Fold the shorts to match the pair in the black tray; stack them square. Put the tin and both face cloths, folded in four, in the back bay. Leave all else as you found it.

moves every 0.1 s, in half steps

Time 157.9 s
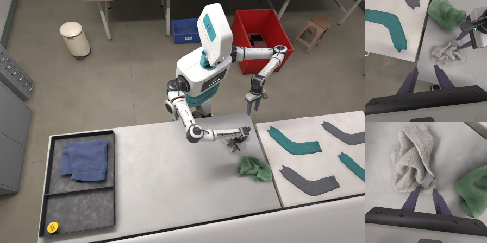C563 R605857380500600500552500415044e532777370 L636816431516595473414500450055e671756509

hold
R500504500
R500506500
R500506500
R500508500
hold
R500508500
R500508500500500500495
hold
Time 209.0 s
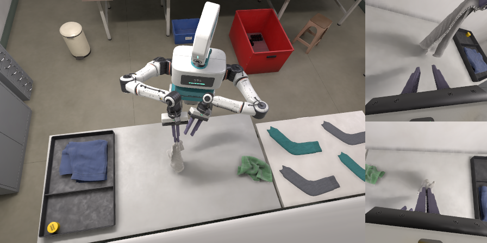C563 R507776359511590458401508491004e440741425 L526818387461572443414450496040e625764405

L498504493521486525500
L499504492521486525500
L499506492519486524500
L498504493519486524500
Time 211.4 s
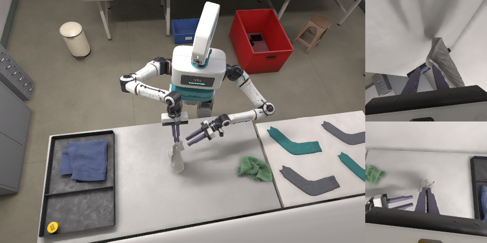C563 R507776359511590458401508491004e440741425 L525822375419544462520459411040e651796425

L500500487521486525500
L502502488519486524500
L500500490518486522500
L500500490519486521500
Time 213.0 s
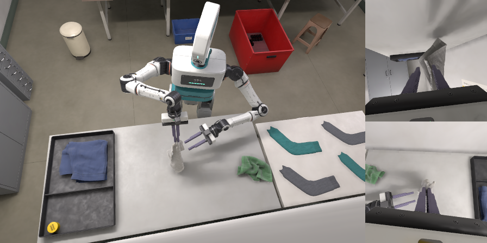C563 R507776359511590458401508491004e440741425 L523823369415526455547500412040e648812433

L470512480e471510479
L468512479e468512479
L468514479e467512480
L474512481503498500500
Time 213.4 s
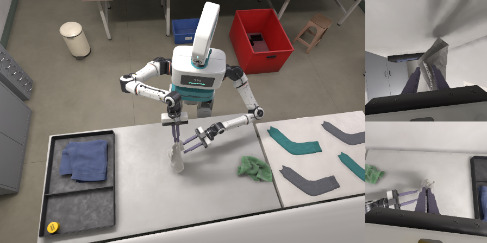C563 R507776359511590458401508491004e440741425 L516826364415526455547499412040e641815428

L479510485
L486506491500500500500
hold
hold
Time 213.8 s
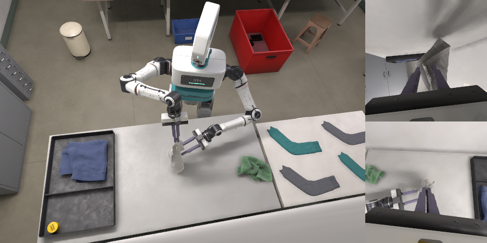C563 R507776359511590458401508491004e440741425 L513827362415526455547500412040e637816426

L502498501500500500490
hold
L500500500
hold
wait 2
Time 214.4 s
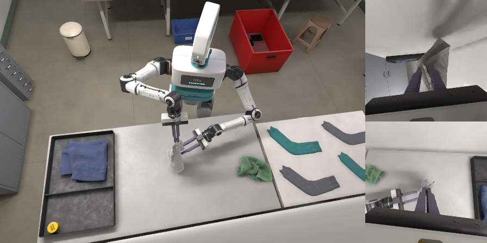C563 R507776359511590458401508491004e440741425 L513827362415526455547500412030e638816426

L500500500500500500485
hold
L500500500500500500485
hold
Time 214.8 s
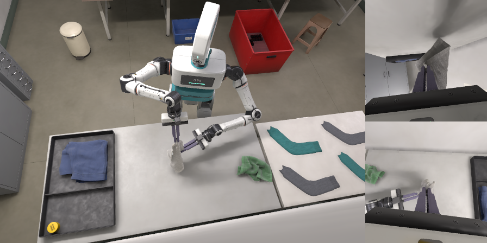C563 R507776359511590458401508491004e440741425 L513827362415526455547500412003e638816426

hold
hold
hold
hold
hold
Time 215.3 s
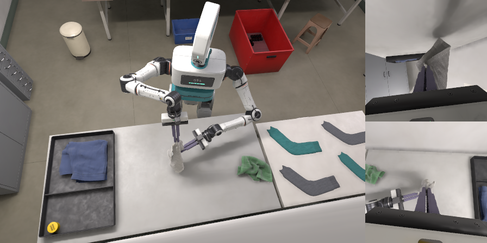C563 R507776359511590458401508491004e440741425 L513827362415526455547500412003e638816426

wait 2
R499500502 L506498502501500498500
R499498504 L512496505501500496500
R499498504497500500500 L516492506502500491500
R498498506497498500500 L522490508503500490500
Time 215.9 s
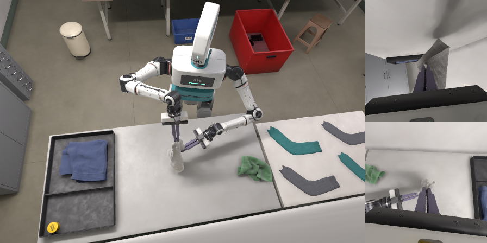C563 R507776359511590458401508491004e440741425 L515826363416529455547499412003e639814426

R496496507 L528490510505500488500
R498496509497498500500 L532488511504502485500
R498496509497498500500e488494511 L537484512506502484500
R497496510497498500500 L537482515507500482500
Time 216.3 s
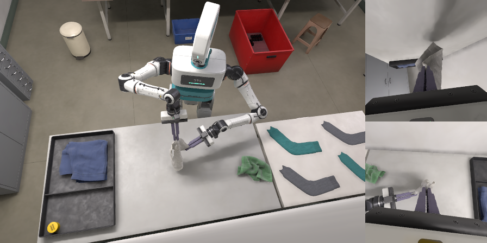C563 R506775361512589456401508490004e438741427 L523823365419540456547498412003e645806425

R497498510497498497500 L536480516505500481500
R497500510497496497500 L535480514505502481500e519454492
R495500509 L534478512505502481500e518452491
R497500510497498500500 L533476514504502483500
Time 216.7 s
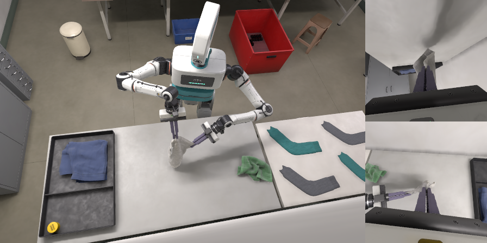C563 R505775363513588455401509488004e435741429 L531819368426553459546495411003e649797424

R497498510497498500500 L533474514502502481500
R497498510497498500500 L533474514502502481500
R497500510497498500500 L530474514502502481500
R497500510496496499500 L528474513502502481500
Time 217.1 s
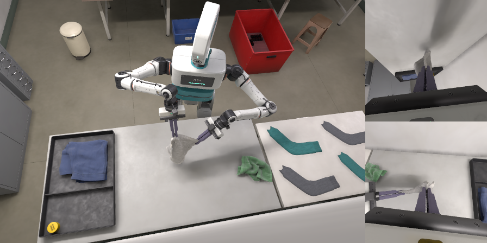C563 R504775366514587453401509487004e433742430 L538813372433563461544491411003e651789423

R497500510 L527472512504502480500
R495500509497498500500 L524472512504502480500
R496502507497498500500 L524472512501502480500
R497504510 L524472512500502482500
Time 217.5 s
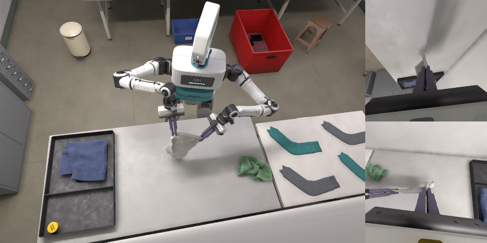C563 R504775368515586451402509485004e430742432 L543807374443573463541486410003e650781420

R497508510498498499500 L523472513500502482500
R497510510496496499500 L521474512500502482500
R495510509 L520474511500502482500
R497510510498498499500 L517474511501502480500
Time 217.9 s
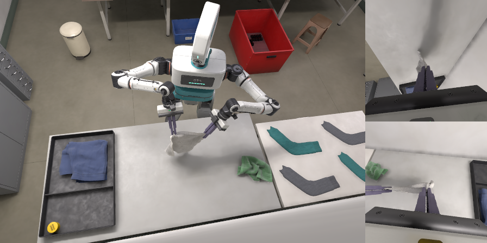C563 R503777370516585449402509483004e427744434 L548801377453580463537480409003e648775417

R497510510498498499500 L512472510501504480500
R497512510496498499500 L508472509500504482500
R497512510496496499500 L507474511498502480500
R497512510 L507474511498502480500
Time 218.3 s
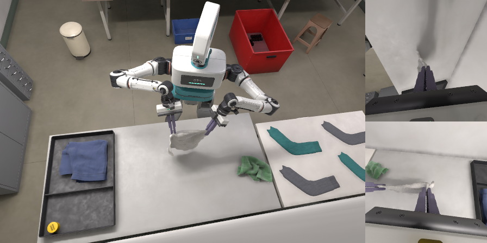C563 R502779372518583447402509482004e424746436 L551795379465586464532475409003e642767413

R495512509498498499500 L505474509497504482500
R498514509497498500500 L505474509497504482500
R498514509497498500500 L504474508498504483500
R496512507498498499500 L504476508498504483500
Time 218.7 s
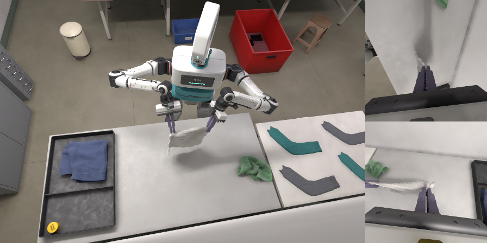C563 R501782374519582446402509481004e422748437 L552789381476590464526470408003e636759411

R496510507498498499500 L502482507499504486500e483464499
R498510506498498499500 L502486504499502489500e492464504
R499508504 L502486504498502493500e493470505
R500506503499498502500 L502490504499502494500e496478505
